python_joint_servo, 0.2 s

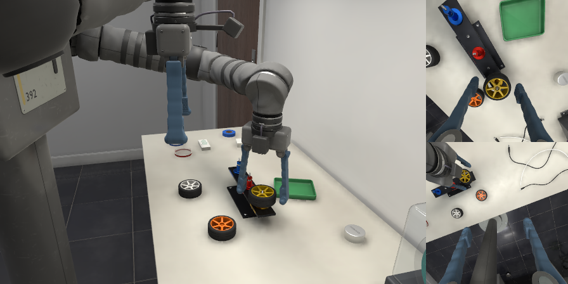R joints 105 38 -84 120 -113 120 -140, 400 -115 298, 0 0 -100, 7 -100 0, 124. L joints 75 15 -82 79 -141 112 -87, 567 21 81, 0 0 -100, 91 -41 0, 88. Camera 486 -660 491, -5 92 -39, 100 5 0
right.servo_j([1.824, 0.656, -1.458, 2.099, -1.972, 2.092, -2.450])
right.gripper.move(0.124)
left.servo_j([1.314, 0.258, -1.425, 1.386, -2.466, 1.955, -1.522])
left.gripper.move(0.088)

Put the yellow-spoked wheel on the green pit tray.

left.servo_j([1.309, 0.258, -1.426, 1.385, -2.467, 1.946, -1.520])
left.gripper.move(0.078)
